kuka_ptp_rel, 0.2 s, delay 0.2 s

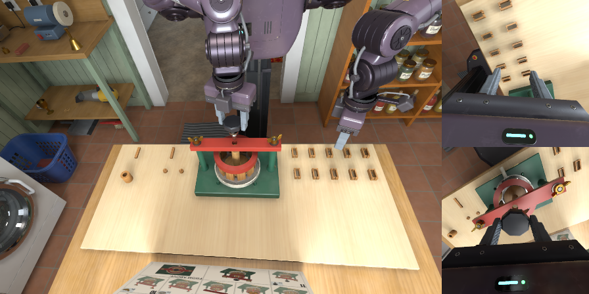R joints 132 20 -116 115 -64 31 -156, 403 -51 268, 0 0 -100, 37 93 0, 53. L joints 128 55 -130 125 -72 13 41, 396 241 193, 0 0 -100, 92 -40 0, 54. Torso joints 771. Base. Camera 832 -1 728, -60 -13 -79, -7 99 -11

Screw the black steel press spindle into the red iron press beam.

R: PTP_REL {A1 -0.89, A2 -0.12, A3 -0.43, A4 0.19, A5 0.48, A6 -1.13, A7 0.22}
R: GRIP(43.3)
